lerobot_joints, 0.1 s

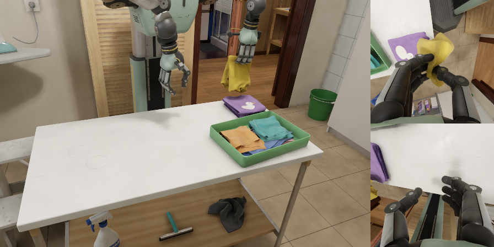R joints 118 38 -127 129 -50 6 -92, 415 -124 958, 1 21 -98, -3 -98 -21, 40, tips 0 -30 145, 23 28 147, 0 28 147, -23 28 147. L joints 123 40 -121 122 -73 27 144, 408 207 1021, -18 2 -98, -90 40 18, 2, tips 0 7 143, 23 -6 144, 0 -13 147, -23 -7 145. Torso joints 754. Base. Camera 1271 -609 1374, -73 45 -51, 51 86 3
{"right_j1.pos": 118.2, "right_j2.pos": 38.4, "right_j3.pos": -126.7, "right_j4.pos": 129.2, "right_j5.pos": -50.4, "right_j6.pos": 5.8, "right_j7.pos": -92.1, "right_grip.pos": 32, "right_thumb_x.pos": 0.0, "right_thumb_y.pos": -30.0, "right_thumb_z.pos": 144.7, "right_index_x.pos": 23.0, "right_index_y.pos": 27.8, "right_index_z.pos": 146.9, "right_middle_x.pos": 0.0, "right_middle_y.pos": 28.1, "right_middle_z.pos": 146.6, "right_ring_x.pos": -23.0, "right_ring_y.pos": 28.1, "right_ring_z.pos": 146.7, "left_j1.pos": 123.5, "left_j2.pos": 39.9, "left_j3.pos": -121.4, "left_j4.pos": 122.4, "left_j5.pos": -72.8, "left_j6.pos": 26.6, "left_j7.pos": 143.7, "left_grip.pos": 2, "left_thumb_x.pos": 0.0, "left_thumb_y.pos": 7.1, "left_thumb_z.pos": 142.7, "left_index_x.pos": 23.0, "left_index_y.pos": -5.7, "left_index_z.pos": 144.3, "left_middle_x.pos": 0.0, "left_middle_y.pos": -12.8, "left_middle_z.pos": 146.7, "left_ring_x.pos": -23.0, "left_ring_y.pos": -7.0, "left_ring_z.pos": 144.6, "t1.pos": 754.0, "forward.pos": 0.0, "left.pos": 0.0, "turn_left.pos": 0.0}

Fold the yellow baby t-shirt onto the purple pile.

{"right_j1.pos": 118.2, "right_j2.pos": 38.4, "right_j3.pos": -126.7, "right_j4.pos": 129.1, "right_j5.pos": -50.4, "right_j6.pos": 5.8, "right_j7.pos": -92.1, "right_grip.pos": 32, "right_thumb_x.pos": 0.0, "right_thumb_y.pos": -29.5, "right_thumb_z.pos": 144.6, "right_index_x.pos": 23.0, "right_index_y.pos": 27.9, "right_index_z.pos": 146.9, "right_middle_x.pos": 0.0, "right_middle_y.pos": 27.9, "right_middle_z.pos": 146.6, "right_ring_x.pos": -23.0, "right_ring_y.pos": 28.2, "right_ring_z.pos": 146.7, "left_j1.pos": 121.9, "left_j2.pos": 39.5, "left_j3.pos": -121.6, "left_j4.pos": 120.3, "left_j5.pos": -74.1, "left_j6.pos": 28.1, "left_j7.pos": 149.9, "left_grip.pos": 0, "left_thumb_x.pos": 0.0, "left_thumb_y.pos": 0.0, "left_thumb_z.pos": 139.7, "left_index_x.pos": 23.0, "left_index_y.pos": -4.6, "left_index_z.pos": 143.7, "left_middle_x.pos": 0.0, "left_middle_y.pos": -5.1, "left_middle_z.pos": 144.0, "left_ring_x.pos": -23.0, "left_ring_y.pos": -4.7, "left_ring_z.pos": 143.7, "t1.pos": 753.9, "forward.pos": 0.0, "left.pos": 0.0, "turn_left.pos": 0.0}
